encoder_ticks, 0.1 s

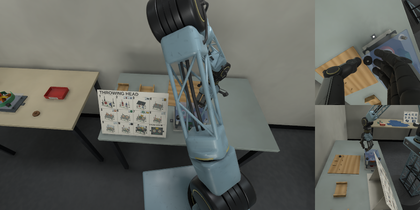R joints -22 41 -52 121 50 43 166, 579 -181 971, 0 0 -100, -66 75 0, 34, tips 0 -30 176, 30 26 178, 0 27 178, -30 27 178. Torso joints 569. Base. Camera 15 195 1713, 61 -8 -79, -12 -99 0
1796,2517,1456,3421,2613,2538,3934,34,0,-30,176,30,26,178,0,27,178,-30,27,178,569,0,0,2048

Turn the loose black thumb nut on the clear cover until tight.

1824,2491,1497,3422,2569,2514,3771,33,0,-29,176,30,27,178,0,27,178,-30,26,178,569,0,0,2048
